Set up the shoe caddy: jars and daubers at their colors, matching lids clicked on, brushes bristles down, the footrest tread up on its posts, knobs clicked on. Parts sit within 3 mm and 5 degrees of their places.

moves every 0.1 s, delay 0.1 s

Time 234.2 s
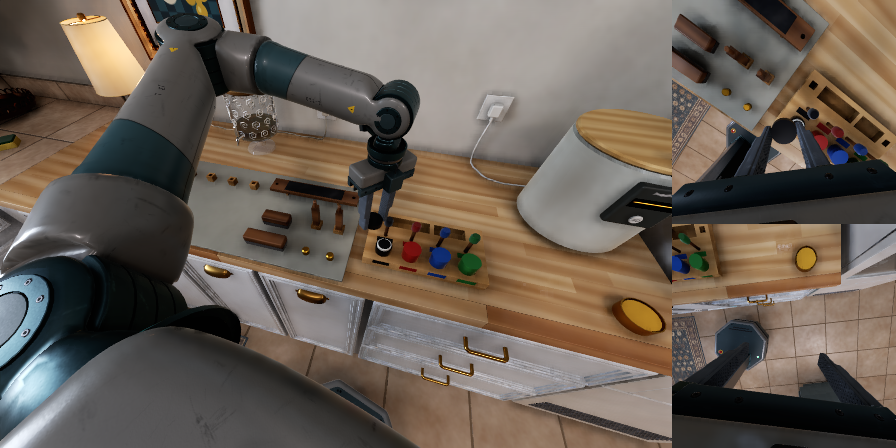C550 R630573245500600499586500449128e649527165 L524613345499600500587501550044e441534369 E530550

L521514494
L508511497
hold
hold
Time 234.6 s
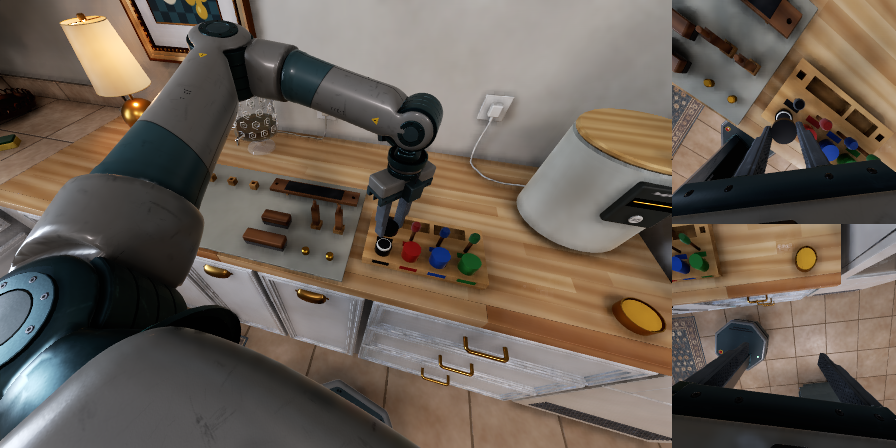C550 R630572245500600500586500449128e649527165 L531617343500600500587500550044e452536370 E530550

hold
hold
hold
hold
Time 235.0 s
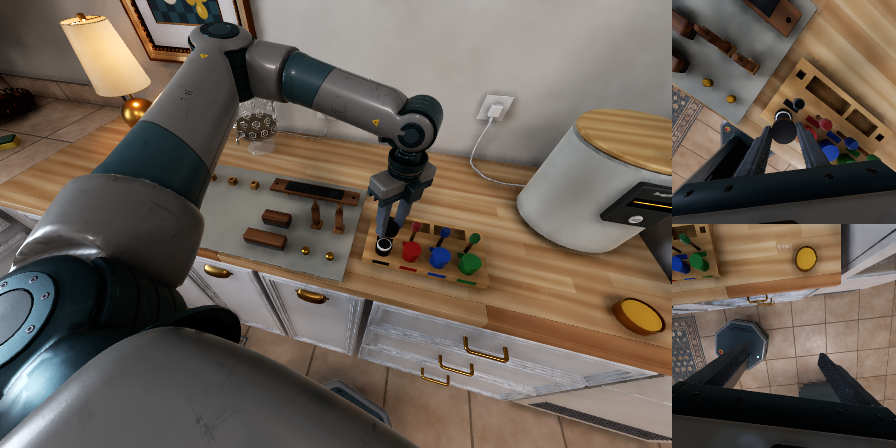C550 R630572245500600500586500449128e649527165 L532617343500600500587500549044e452536370 E530550

L497499501
hold
hold
hold
hold
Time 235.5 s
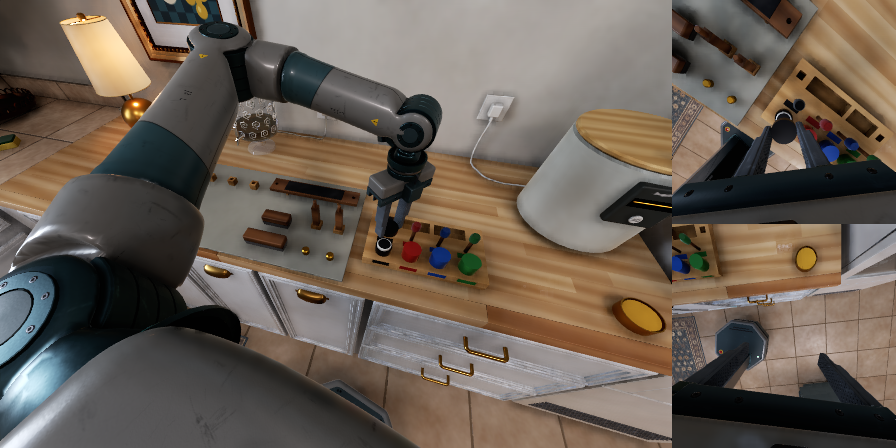C550 R630572245500600500586500449128e650527165 L531617343500600500587500549044e452536370 E530550

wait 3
L498507500
L498516500
L498529500
L498536499
L498535499500501499500
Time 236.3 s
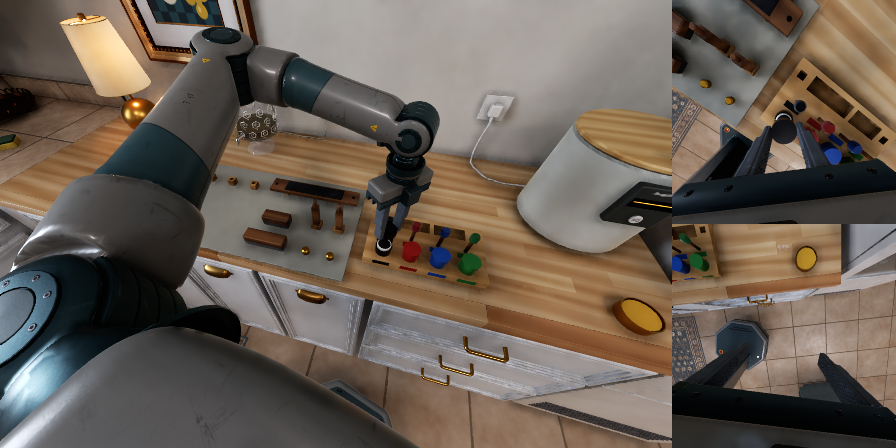C550 R630572245500600500586500449128e650527165 L531621343500600500587500549044e452539371 E530550

L498529499e503516501
L499521499
L499515499
hold
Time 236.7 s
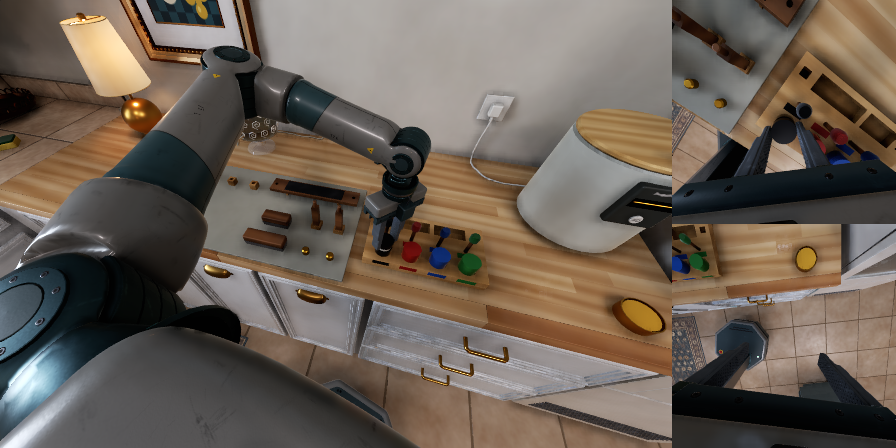C550 R630572245500600500586500449128e650527165 L531631343500600500587500549044e453545371 E530550

hold
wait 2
L499504500
L499507500
L498509500
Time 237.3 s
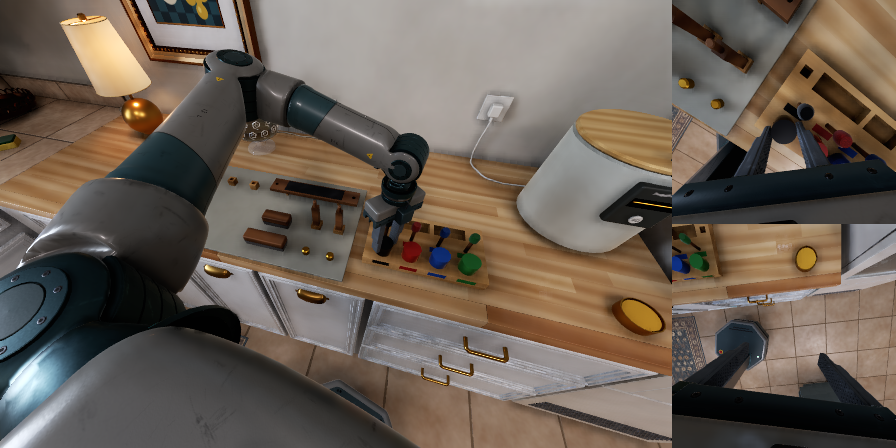C550 R630573245500600500586500449128e650527165 L531634343501600500587500549044e453546371 E530550

L498510500
L498510500
hold
hold
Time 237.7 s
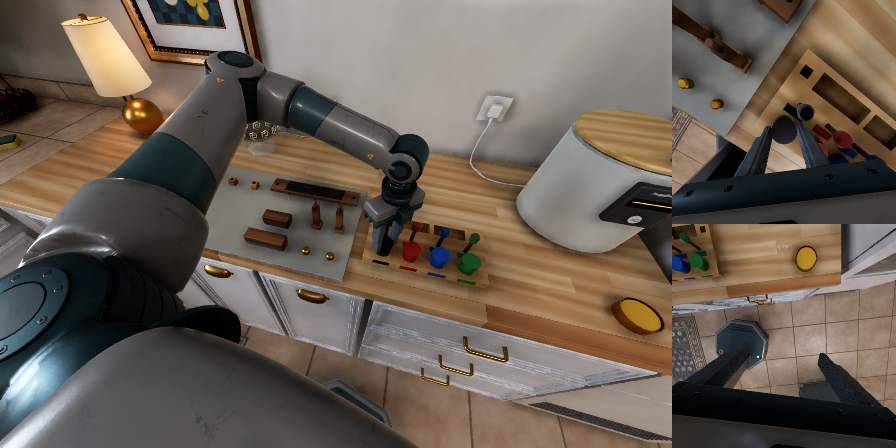C550 R630573245500600500586500449128e650527166 L532634344501600500587499549044e453547372 E530550

L498503500
L498497500
L498491499
L498485499
L499483499
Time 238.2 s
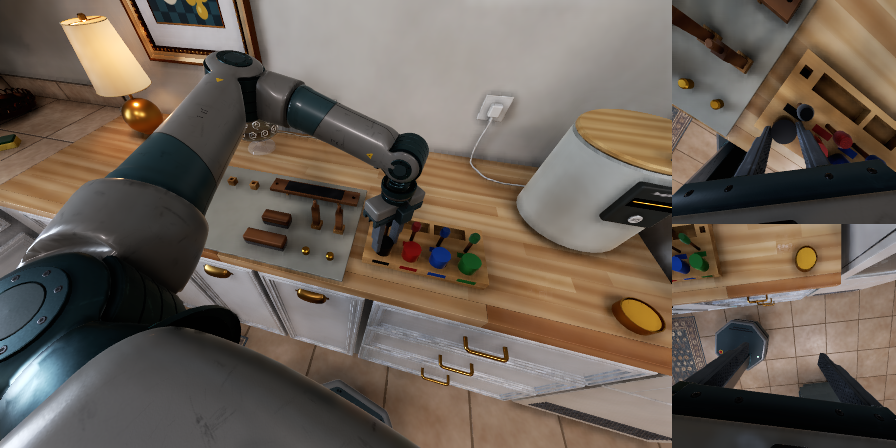C550 R630573245499600499586500449128e650527165 L531633343500600500587500549044e452546371 E530550

L498486499
L498492499
L499496499
L499498500
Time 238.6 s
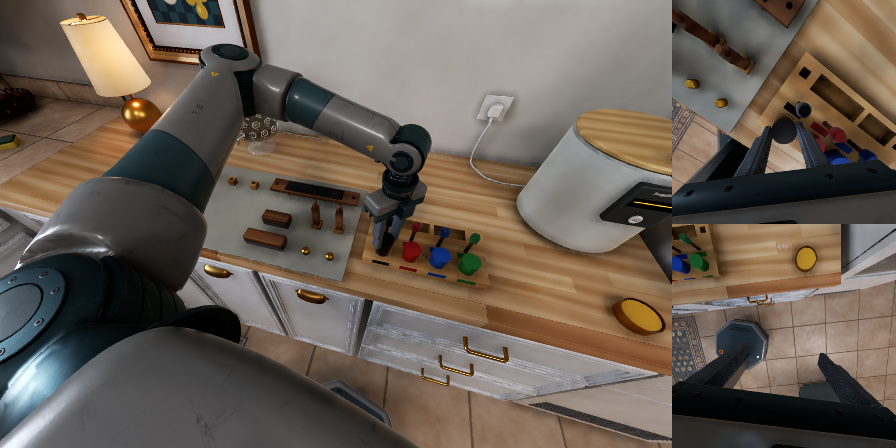C550 R630572245500600500586500449128e650527165 L531629343501600500587500549044e452544371 E530550

hold
hold
hold
L499504499
L499509499
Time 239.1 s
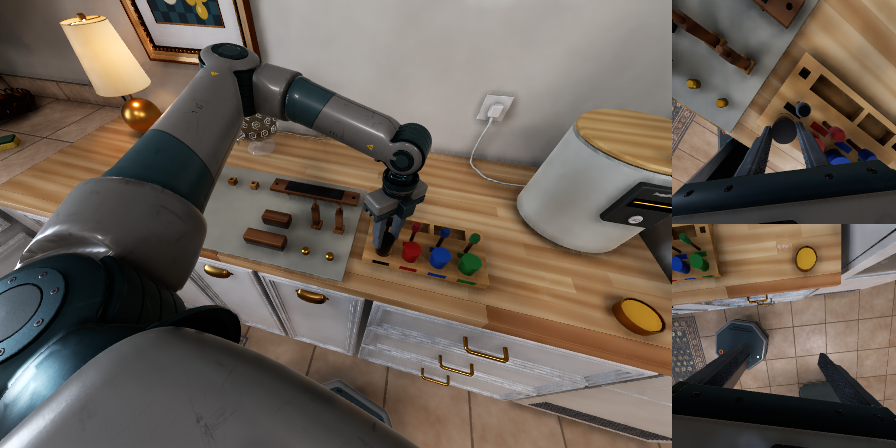C550 R630572245500600500586500449128e650527165 L531629343501600500587500549044e452544371 E530550

L499514499
L498514500
L498510500
hold
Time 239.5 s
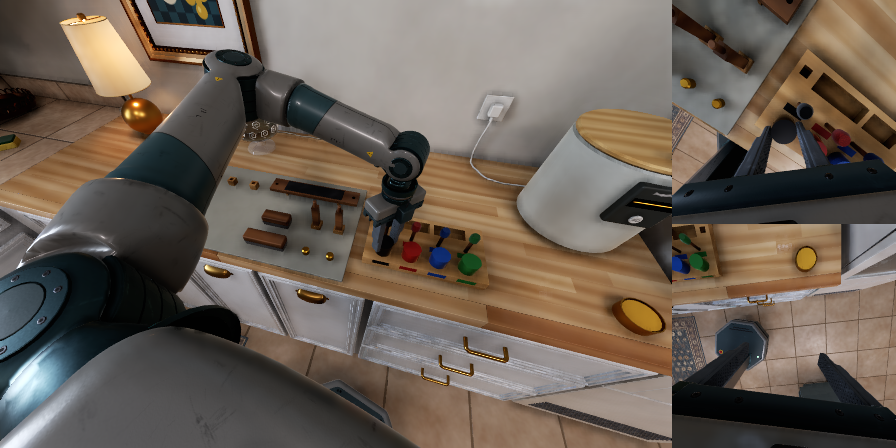C550 R630572245500600500586500449128e649527165 L531633343500600500587500549044e453546371 E530550

hold
hold
hold
L499500499500500500515
hold
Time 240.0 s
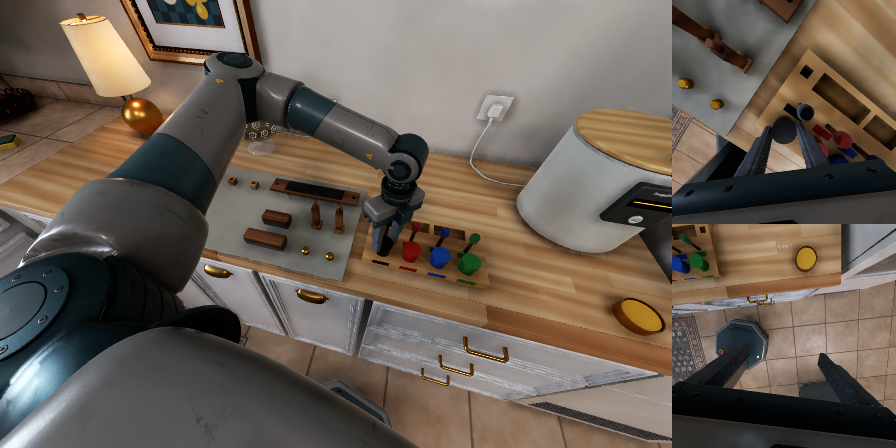C550 R630572245500600500586500449128e650527165 L531634343501600500587500549044e453547371 E530550

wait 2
L498498500
L498493500
L498484500
L499471500e498482499
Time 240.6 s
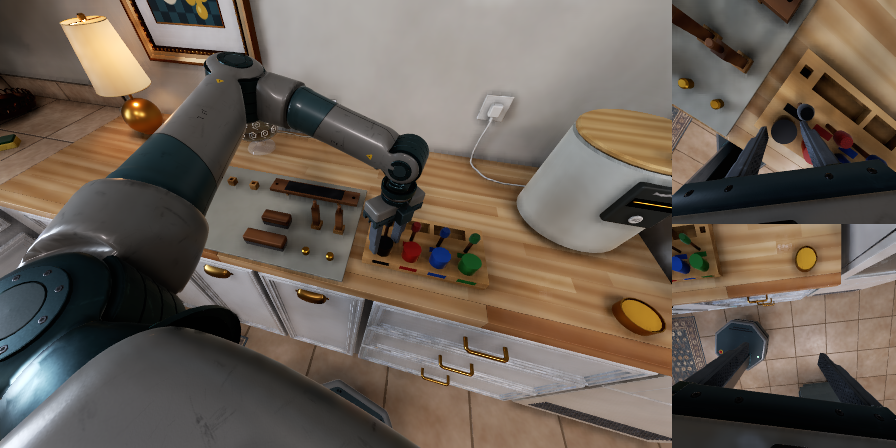C550 R630572245500600500586500449128e650527165 L531634343500600500587500549059e453547371 E530550

L498460500e497475498
L495456501500498500500e494471497
L489459503500497500500
L474468509500493500500
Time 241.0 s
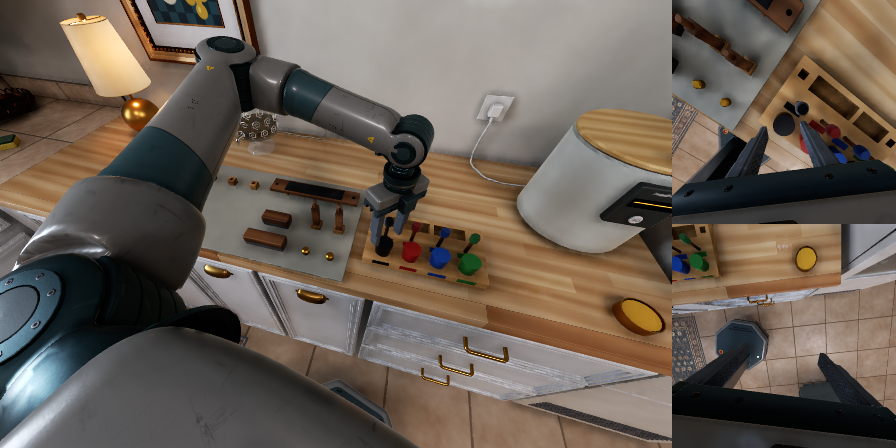C550 R630572245500600500586500449128e650527165 L531623343501600500587499549059e451540371 E530550

L460477514500489500500
L446485520500485500500
L438491523500482500500
L433495524500481500500e429502487
